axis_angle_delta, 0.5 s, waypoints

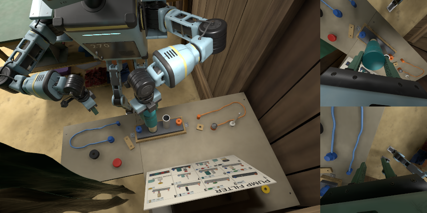R 399 -101 85, 1 0 -100, -72 -70 -1, 44. L 495 207 215, 1 1 -100, -59 81 0, 57. Base. Camera 839 288 889, -48 -4 -87, 1 100 -6

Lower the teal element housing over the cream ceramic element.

right position: 0.0 0.0 0.0
left position: 0.0 0.0 -5.7; rotation: -0.24 -0.94 -0.25 0.1; gripper: 4.8
base: 0.0 0.0 0.0
